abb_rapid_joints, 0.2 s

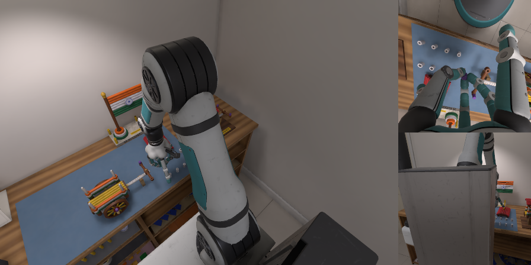R joints 6 22 124 -2 36 -59, 474 -50 154, -5 -1 -100, 59 81 -4, 8, tips 0 -10 146, 95 -31 143, 7 10 146, -8 11 146, -96 -32 143. Torso joints 742. Base. Camera 3 136 887, 51 -43 -74, -65 -76 0
MoveAbsJ [6.4,22.5,123.9,-1.6,36.1,-59.2], vmax, fine, tool0;
g_MoveTo 7.9;
Set_thumb [0.0,-10.0,146.3];
Set_index [95.2,-31.1,143.0];
Set_middle [7.0,9.7,146.0];
Set_ring [-8.4,11.2,146.4];
Set_little [-95.9,-31.6,142.5];
Set_torso [742.4];
Set_base [0.0,0.0,0.0];

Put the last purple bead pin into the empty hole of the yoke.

MoveAbsJ [1.4,20.6,123.1,0.0,40.2,-58.9], vmax, fine, tool0;
g_MoveTo 0.0;
Set_thumb [0.0,-3.0,142.3];
Set_index [96.6,-31.6,141.5];
Set_middle [1.3,6.4,143.0];
Set_ring [-3.0,4.3,141.7];
Set_little [-99.8,-32.9,139.7];
